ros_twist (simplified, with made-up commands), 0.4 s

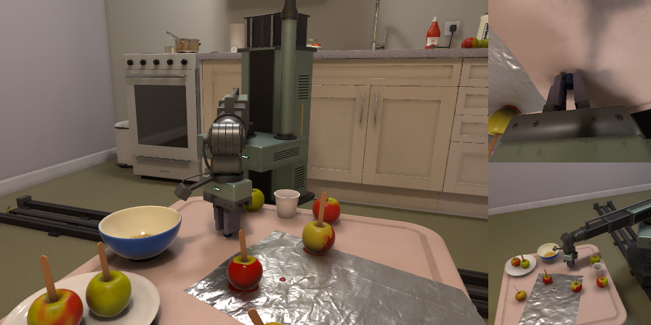R 535 463 25, 0 0 -100, 0 -100 0, 16. Base. Camera 996 957 337, -70 -67 -25, -70 72 0

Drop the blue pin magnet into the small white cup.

twist: {linear: {x: 0.000, y: 0.000, z: 0.094}, angular: {x: 0.00, y: 0.00, z: 0.00}}
gripper: {position: 0.013}
cmd_vel: {linear: {x: 0.000, y: 0.000}, angular: {z: 0.000}}
